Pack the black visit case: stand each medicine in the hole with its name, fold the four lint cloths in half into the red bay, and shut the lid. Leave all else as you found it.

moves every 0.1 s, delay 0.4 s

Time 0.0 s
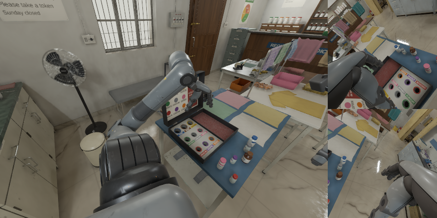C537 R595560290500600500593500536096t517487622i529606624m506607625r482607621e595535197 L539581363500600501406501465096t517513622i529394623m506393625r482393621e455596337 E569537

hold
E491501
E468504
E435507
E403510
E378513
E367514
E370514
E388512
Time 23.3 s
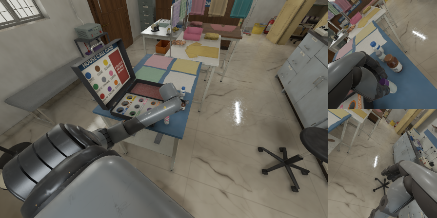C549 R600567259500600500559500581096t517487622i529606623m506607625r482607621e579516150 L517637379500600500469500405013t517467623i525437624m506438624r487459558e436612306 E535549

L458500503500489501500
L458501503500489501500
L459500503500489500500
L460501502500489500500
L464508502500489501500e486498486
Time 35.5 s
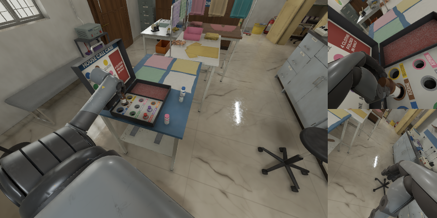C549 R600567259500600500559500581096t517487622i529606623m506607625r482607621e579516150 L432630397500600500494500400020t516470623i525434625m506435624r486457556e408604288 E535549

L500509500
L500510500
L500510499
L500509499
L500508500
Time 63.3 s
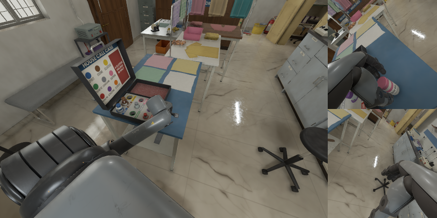C549 R600567259500600500559500581096t517487622i529606623m506607625r482607621e579516150 L504642362500600500468500405048t517485624i526422625m506421625r487460567e427618285 E535549

Lt500496500i499507500m500506500
Lt500496500i499507500m500506500
Lt500495500m500506500
Lt500500499i500502499m500506500
Lt500495499i500505498m500502499
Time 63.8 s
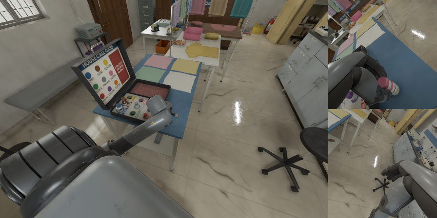C549 R600567259500600500559500581096t517487622i529606623m506607625r482607621e579516150 L504642362500600500468500405029t517477624i525432625m506430625r487460567e427618285 E535549

Lt501490498i499507498m500503498r500500498
Lt501487498r500500497
hold
Li499507498m500504498r500500497
Li499508498r500500497
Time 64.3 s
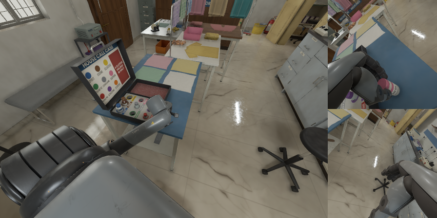C549 R600567259500600500559500581096t517487622i529606623m506607625r482607621e579516150 L504642362500600500468500405023t517477624i525437625m506437625r487460567e427618285 E535549

Lt501489497
L500498500r500500497
L500488500t501488497
L500476500r500499497e500496510
L499466500
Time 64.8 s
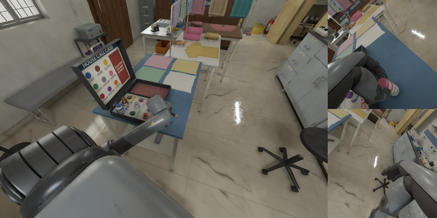C549 R600567259500600500559500581096t517487622i529606623m506607625r482607621e579516150 L504642362500600500468500405022t517475624i525437625m506436625r487459562e427618285 E535549

L498460502t502487497i499508497m500505498r500499498
L491463509500498500500r500499498
L482471517500496500500t502486497i499509497r500499499
L474483524500494501500
L469494529500492501500
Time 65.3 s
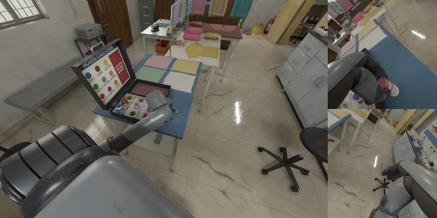C549 R600567259500600500559500581096t517487622i529606623m506607625r482607621e579516150 L503633362500600500468500405022t516475624i525437625m506436625r487459558e427617288 E535549

L468499531500492500500
L468500531500492500500
L468500530500492500500
L468500530500492500500
L468500530501492501500
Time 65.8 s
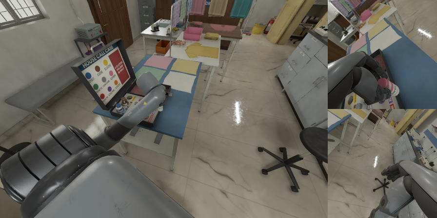C549 R600567259500600500559500581096t517487622i529606623m506607625r482607621e579516150 L493620372500600500477500403022t517475624i525437625m506436624r486458557e428614295 E535549

L468499531501491501500e495492510
L468500531501491500500
L469503529501491500500
L474512524500492500500
L481521518500493500500
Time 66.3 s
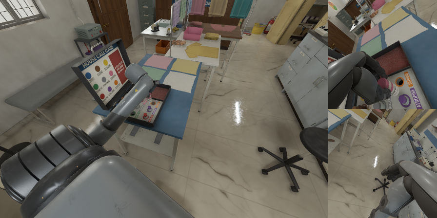C549 R600567259500600500559500581096t517487622i529606623m506607625r482607621e579516150 L475620389500600500492500400022t517475624i525437625m506436624r486458557e426612299 E535549

L489523510501494501500
L497519503501496501500
L500511499
hold
hold
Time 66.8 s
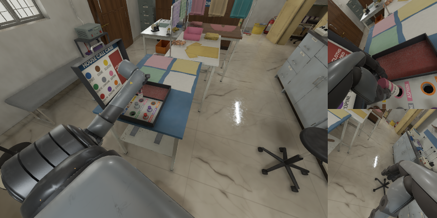C549 R600567259500600500559500581096t517487622i529606623m506607625r482607621e579516150 L460625403500600499508499400022t517475624i525437625m506436624r486458557e426609303 E535549

hold
L502502501
L503505501
L503507501
L501509500
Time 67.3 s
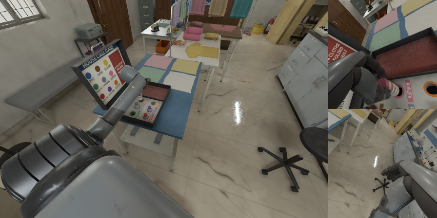C549 R600567259500600500559500581096t517487622i529606623m506607625r482607621e579516150 L459631404500600500512500401022t517475624i525437625m506436624r486458557e426611301 E535549

L500509500
L499509500
L500509500
L500509500
L500509500
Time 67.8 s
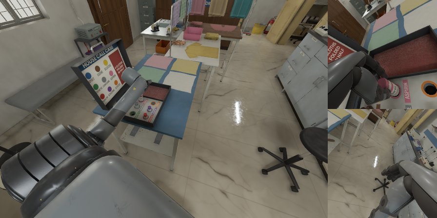C549 R600567259500600500559500581096t517487622i529606623m506607625r482607621e579516150 L460634405500600500511500401022t517475624i525437625m506436624r486458557e427611301 E535549

L500509499
L500506499
hold
hold
Lt502489497i499507498m500504498
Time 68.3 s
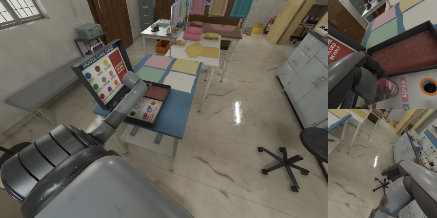C549 R600567259500600500559500581096t517487622i529606623m506607625r482607621e579516150 L460640405499600500512500401022t517475624i525437625m506436624r486458557e427612300 E535549

Lt501496499i500502499m500501499
Lt500501500i500499500m500499500
Lt500501500i500499500m500499500
Lt500502500i500498500m500498500
Lt500502500i500498500m500497500
Lt500505500i501493500m500494500r500501502
Lt500507500i501489500m500491500r500501505
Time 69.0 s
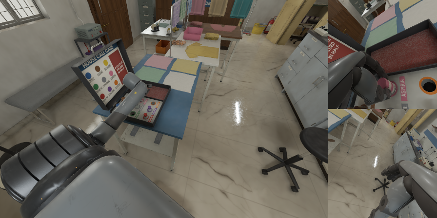C549 R600567259500600500559500581096t517487622i529606623m506607625r482607621e579516150 L460640404499600500511500401024t517476624i525436625m506435624r486458557e428612299 E535549

Lt500504500i501491500r500501505
Lr500501506
Li500499499r500501505
Lr500501504
hold
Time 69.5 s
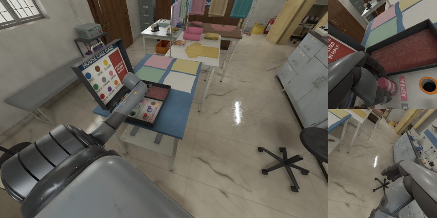C549 R600567259500600500559500581096t517487622i529606623m506607625r482607621e579516150 L460641404499600500511500401039t517482624i526427625m506427624r487459560e428612299 E535549

hold
Lt500499500
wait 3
R500500500500501501500
R500500501501502502500
R499500503502504503500
R499500504502506504500
R499500505503507506500
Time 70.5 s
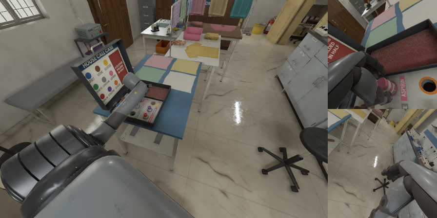C549 R600567259500600500559500581096t517487622i529606623m506607625r482607621e579516150 L460641404499600500511500401041t517482624i526424624m506424624r487460566e428612299 E535549

R499500506504509507500e506503503
R499500507504511508500e508503503
R499500508505512509500e508501504
R500500509506514511500e508500505
R500500510506516512500e509501505
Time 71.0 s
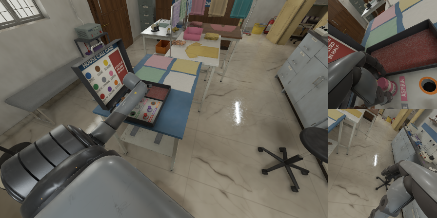C549 R599567261493600504565502576096t517487622i529606623m506607625r482607621e580515151 L460641404499600500511500401041t517482624i526424624m506424624r487460566e428612299 E535549

R499500511506517513500
R500500512506518514500
R501500512507520515500
R501500513507521516500
R502501514507523517500
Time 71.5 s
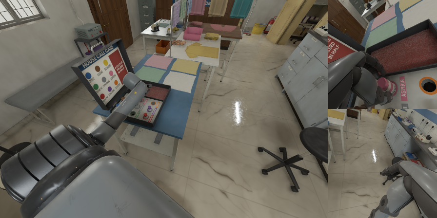C549 R598567266477596518581509557096t517487622i529606623m506607625r482607621e585516154 L460640405499600500511500401041t517482624i526424624m506424624r487460566e428612299 E535549

R504501514507525518500
R504501514507526518500
R505502514506526519500
R505502513506527521500
R506503513506529522500
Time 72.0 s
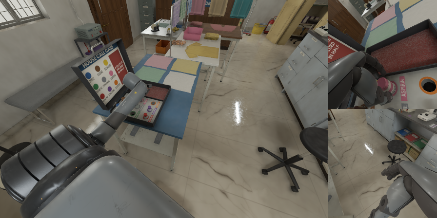C549 R598566274461582542592531525096t517487622i529606623m506607625r482607621e591517158 L460640404499600500511500401041t517482624i526424624m506424624r487460566e428612299 E535549

R507504512505531522500
R508506511505531522500
R508507511504531523500
R508508509503532523500
R508510508503533523500
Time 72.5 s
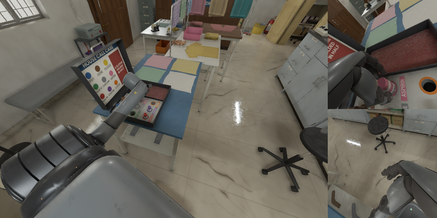C549 R601567283462559571575565486096t517487622i529606623m506607625r482607621e598520163 L460640404499600500511500401041t517482624i526424624m506424624r487460566e428612299 E535549

R507511507502533524500
R506512505501533525500
R506513504500534525500
R505514503499534524500
R503516502498533524500
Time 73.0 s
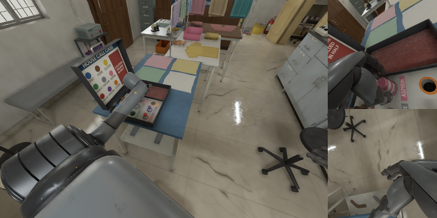C549 R606570289490541591522590461096t517487622i529606623m506607625r482607621e606527169 L460640404499600500511500401041t517482624i526424624m506424624r487460566e427612299 E535549

R501516502498532524500e509517509
R499515501498532524500e508519509
R498516500497532523500e506515508
R496515500496531523500e506516508
R495514500495530523500e506517508
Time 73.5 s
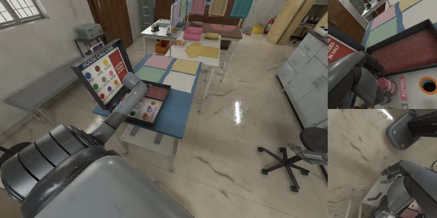C549 R611578291528546584455584469096t517487622i529606623m506607625r482607621e611534175 L460640404499600500511500401041t517482624i526424624m506424624r487460566e428612299 E535549

R494515500494529522500e505515507
R493514500494527521500e504515506
R492512500494526520500e503513505
R492511500494525519500e502512506
R492510501494524518500e502514505 Le500501501
